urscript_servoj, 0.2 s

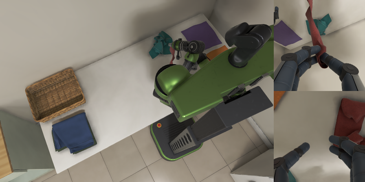R joints -2 -19 105 -26 -53 -137, 394 -247 101, 0 0 -100, -86 51 0, 39, tips 0 -28 145, 12 27 147, -12 27 147. L joints -54 10 128 -65 -111 -94, 446 -42 446, 55 -15 -82, 46 87 15, 0, tips 0 5 144, 12 -6 146, -12 -5 147. Torso joints 814. Base. Camera -159 455 1560, 34 -12 -93, -40 -92 -3
servoj([-0.0422, -0.3319, 1.8257, -0.4535, -0.9322, -2.3924]) # right
rq_move(177) # right
set_thumb([0.000, -0.028, 0.145]) # right
set_index([0.012, 0.027, 0.147]) # right
set_middle([-0.012, 0.027, 0.147]) # right
servoj([-0.9473, 0.1662, 2.2350, -1.1279, -1.9365, -1.6343]) # left
rq_move(255) # left
set_thumb([0.000, 0.005, 0.144]) # left
set_index([0.012, -0.006, 0.146]) # left
set_middle([-0.012, -0.005, 0.147]) # left
set_torso([0.814])
set_base([0.000, 0.000, 0.0000])

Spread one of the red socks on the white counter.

rq_move(176) # right
set_thumb([0.000, -0.029, 0.145]) # right
set_middle([-0.012, 0.028, 0.147]) # right
servoj([-0.9569, 0.1833, 2.2123, -1.1088, -1.9362, -1.6098]) # left
set_thumb([0.000, -0.024, 0.125]) # left
set_index([0.012, 0.017, 0.133]) # left
set_middle([-0.012, 0.020, 0.132]) # left
set_base([0.000, 0.000, 0.0001])
